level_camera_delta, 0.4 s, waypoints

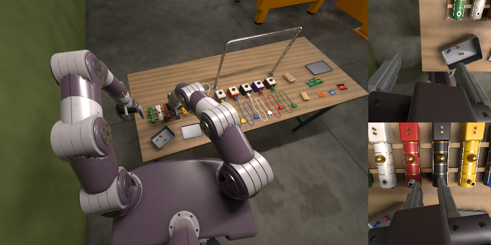R -70 866 553, -9 97 22, 89 -2 45, 28. L -281 718 421, 0 100 0, 99 0 12, 94. Camera 957, 0 88 47, 100 0 0

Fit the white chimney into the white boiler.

R465505490499493502500 L500500500500500500500
